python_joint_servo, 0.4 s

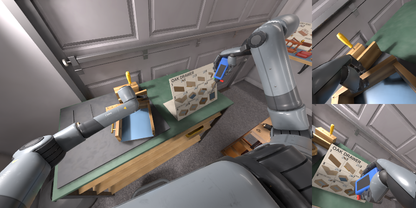R joints 2 62 34 118 68 -99 12, 465 -492 347, -2 0 -100, 100 -1 -2, 34, tips 1 22 121, 25 67 124, 6 78 124, -15 69 121. L joints 56 25 -69 86 25 -70 72, 633 -42 87, 1 0 -100, -100 9 -1, 8, tips 16 -36 123, 25 -60 124, 6 -62 124, -14 -63 121. Torso joints 723. Base. Camera 126 -27 635, 62 -22 -75, -33 -94 0
right.servo_j([0.038, 1.086, 0.602, 2.067, 1.182, -1.720, 0.206])
right.gripper.move(0.034)
right.move_thumb(0.001, 0.022, 0.121)
right.move_index(0.025, 0.067, 0.124)
right.move_middle(0.006, 0.078, 0.124)
right.move_ring(-0.015, 0.069, 0.121)
left.servo_j([0.971, 0.429, -1.197, 1.499, 0.439, -1.227, 1.249])
left.gripper.move(0.008)
left.move_thumb(0.016, -0.036, 0.123)
left.move_index(0.025, -0.060, 0.124)
left.move_middle(0.006, -0.062, 0.124)
left.move_ring(-0.014, -0.063, 0.121)
torso.move(0.723)
base.move(0.000, 0.000, 0.000)

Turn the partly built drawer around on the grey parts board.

right.servo_j([0.036, 1.085, 0.606, 2.070, 1.183, -1.723, 0.206])
right.gripper.move(0.019)
right.move_thumb(0.016, 0.067, 0.103)
right.move_index(0.023, 0.044, 0.115)
right.move_middle(0.006, 0.063, 0.120)
right.move_ring(-0.014, 0.062, 0.119)
left.servo_j([0.930, 0.443, -1.155, 1.520, 0.374, -1.388, 1.426])
left.gripper.move(0.000)
left.move_thumb(0.027, -0.079, 0.096)
left.move_index(0.023, -0.036, 0.112)
left.move_middle(0.006, -0.047, 0.118)
left.move_ring(-0.013, -0.053, 0.117)
